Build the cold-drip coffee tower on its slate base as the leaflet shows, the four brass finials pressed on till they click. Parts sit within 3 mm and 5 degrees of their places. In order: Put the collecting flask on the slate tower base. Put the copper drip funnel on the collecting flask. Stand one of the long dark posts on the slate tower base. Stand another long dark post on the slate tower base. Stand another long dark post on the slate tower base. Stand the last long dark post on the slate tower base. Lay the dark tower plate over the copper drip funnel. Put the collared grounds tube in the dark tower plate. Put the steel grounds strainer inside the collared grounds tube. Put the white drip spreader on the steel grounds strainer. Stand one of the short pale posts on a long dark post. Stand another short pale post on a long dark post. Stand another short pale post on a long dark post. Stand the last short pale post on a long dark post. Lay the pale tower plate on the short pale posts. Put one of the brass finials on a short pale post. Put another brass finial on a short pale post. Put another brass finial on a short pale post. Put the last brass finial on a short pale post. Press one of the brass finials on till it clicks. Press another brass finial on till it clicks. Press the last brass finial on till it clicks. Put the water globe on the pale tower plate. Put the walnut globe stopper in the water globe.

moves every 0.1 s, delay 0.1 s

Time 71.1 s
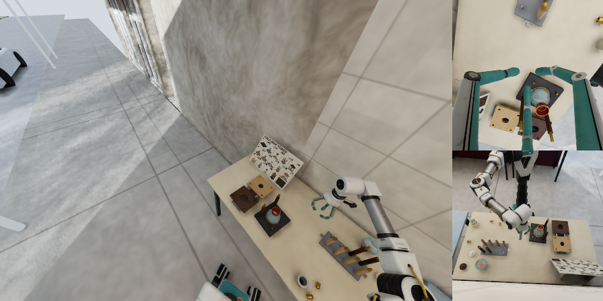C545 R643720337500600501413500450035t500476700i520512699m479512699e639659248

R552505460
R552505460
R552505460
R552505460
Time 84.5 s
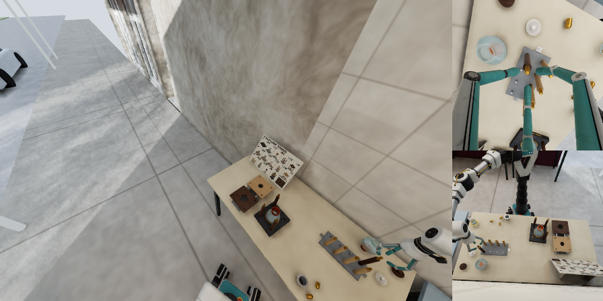C545 R704732288499600500413499450035t500476700i521512700m480512700e644662221

hold
R498507499500500499500
R498517499
R498528499500500499500
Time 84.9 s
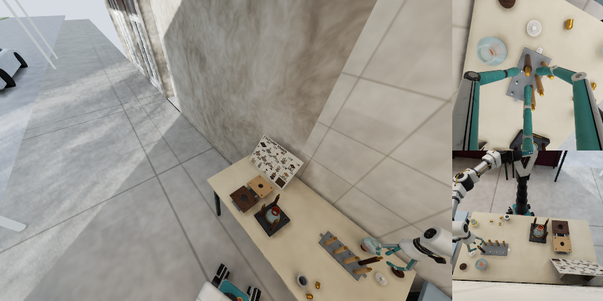C545 R704735288500600499413500450035t500476700i521512700m480512700e645663220

R498532500
R498531500
R498526500
R498516499
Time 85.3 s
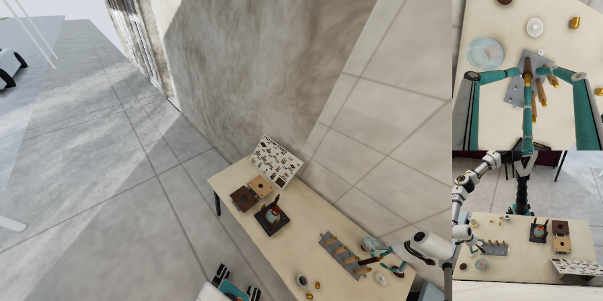C545 R704746288501600499413500450035t500476700i521512700m480512700e644668221

hold
hold
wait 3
Rt500505500i495498500m505497500
hold
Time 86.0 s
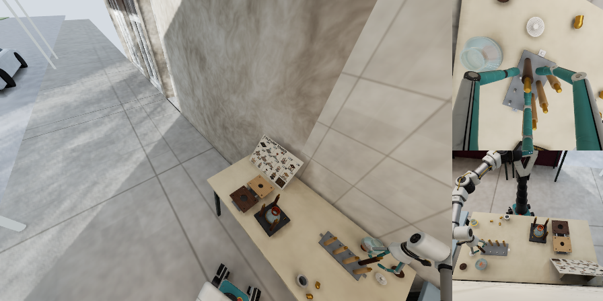C545 R704748288501600500413500450035t500476700i521512700m480512700e644669221

Rt500505500i496497500m505497500
Rt500505500i496497500m504498500
Rt500505499i495497498m506496498
Rt500512496i484491494m516491494
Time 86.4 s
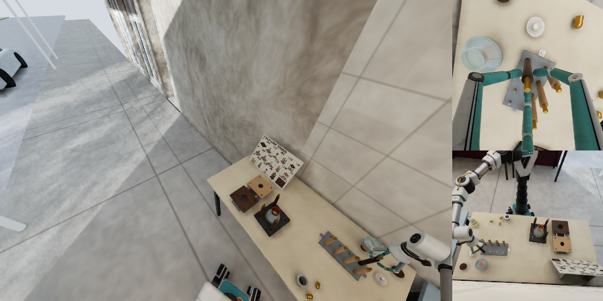C545 R704748288501600500413500450021t500483700i515508700m486508700e644669221

Rt500514495i483490493m518489492
Rt500512496m516490494
R498491500i485491494
R498478500
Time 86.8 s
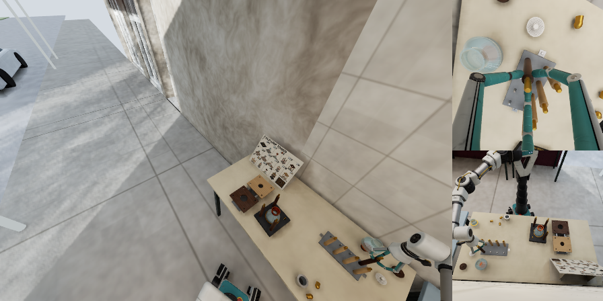C545 R704748288501600500413500450017t500485699i513507699m488508699e644668221

R492468506
R482463518
R470469532
R460478544i485492495
